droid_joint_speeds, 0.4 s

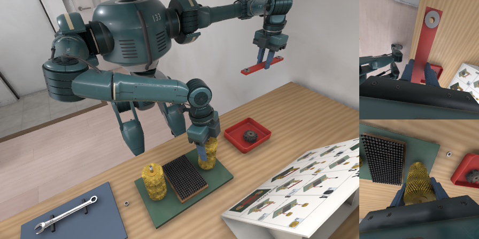R joints 93 9 -105 82 -93 67 -135, 506 31 104, 17 10 -98, -48 88 1, 56. L joints 96 89 -83 118 -84 102 123, 337 413 227, -1 0 -100, 100 6 -1, 28. Torso joints 373. Base. Camera 804 -205 571, -68 32 -66, 48 88 -6

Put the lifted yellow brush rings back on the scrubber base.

[-0.02, -0.01, -0.01, -0.01, -0.01, -0.01, 0.00, 0.58, 0.00, 0.00, 0.00, 0.00, 0.00, 0.00, 0.00, 1.00, 0.000, 0.000, 0.000, 0.000]
